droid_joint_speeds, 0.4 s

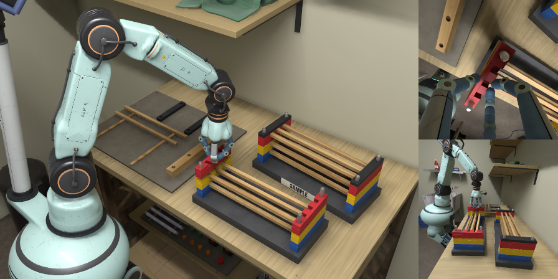R joints 29 8 115 10 52 54, 339 -174 156, -3 7 -100, 3 -100 -7, 19, tips 0 -25 147, 8 10 143, -10 10 143. Torso joints 220. Base. Camera -426 -884 1033, 57 55 -61, 67 -74 -4

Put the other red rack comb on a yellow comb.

[-0.01, 0.05, 0.03, 0.01, -0.07, -0.01, 0.97, 0.000, -0.005, 0.001, 0.002, 0.008, 0.001, -0.004, 0.004, 0.002, 0.000, 0.000, 0.000, 0.000]
